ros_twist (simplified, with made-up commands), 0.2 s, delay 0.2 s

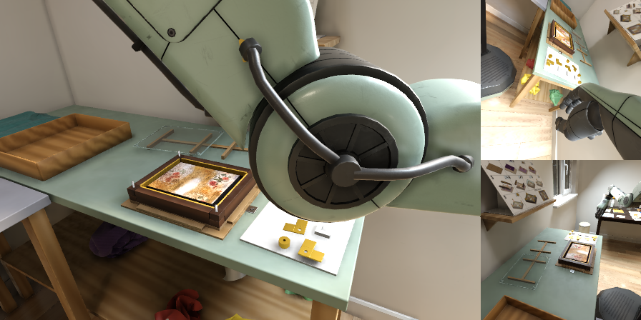R 556 -307 125, 14 -19 -97, 10 98 -17, 29, tips 23 63 143, 27 110 150, 5 111 150, -13 45 71. Base. Camera 114 -280 411, 53 71 -46, 79 -61 -3

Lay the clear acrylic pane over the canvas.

twist: {linear: {x: 0.101, y: 0.217, z: -0.020}, angular: {x: -0.18, y: 0.06, z: 0.55}}
gripper: {position: 0.029}
thumb: {thumb_x: 0.000, thumb_y: 0.000, thumb_z: 0.000}
index: {index_x: 0.000, index_y: 0.000, index_z: 0.000}
middle: {middle_x: 0.000, middle_y: 0.000, middle_z: 0.000}
ring: {ring_x: 0.000, ring_y: 0.000, ring_z: 0.000}
cmd_vel: {linear: {x: 0.000, y: 0.000}, angular: {z: 0.00}}
